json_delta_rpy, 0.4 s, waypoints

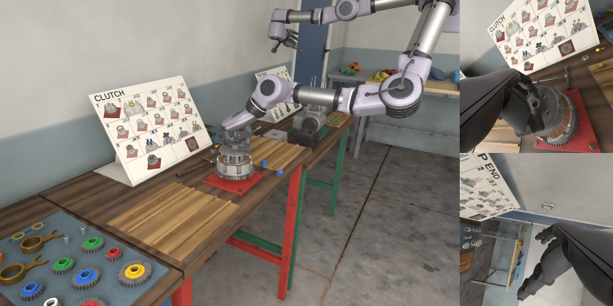R 643 -365 338, -59 -67 -45, 68 -71 16, 96, tips 15 -12 123, 26 105 124, 5 106 125, -16 106 122, -40 102 103. L 479 515 110, 1 0 -100, -93 -37 0, 9, tips 15 -29 108, 22 -60 110, 5 -45 63, -12 -43 55, -28 -40 51. Base. Camera 8 1292 492, 49 -78 -40, -84 -54 2

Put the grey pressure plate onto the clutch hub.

{"right": {"position": {"x": 0.1, "y": 0.2, "z": 0.0}, "thumb": {"thumb_x": 0.0, "thumb_y": 0.1, "thumb_z": 0.0}, "index": {"index_x": 0.0, "index_y": -0.1, "index_z": 0.0}}, "left": {"position": {"x": 0.4, "y": 0.2, "z": -3.5}, "rotation": {"roll": 1.9, "pitch": -1.4, "yaw": -2.2}, "grip": 0.00, "thumb": {"thumb_x": 3.2, "thumb_y": -11.9, "thumb_z": -4.9}, "index": {"index_x": -1.0, "index_y": 11.0, "index_z": -5.9}, "middle": {"middle_x": 0.0, "middle_y": 0.0, "middle_z": -0.1}, "ring": {"ring_x": 0.2, "ring_y": -0.1, "ring_z": 0.0}, "little": {"little_x": 0.4, "little_y": 0.8, "little_z": 0.7}}, "base": {"forward": 0.0, "left": 0.1, "turn_left": 0.0}}
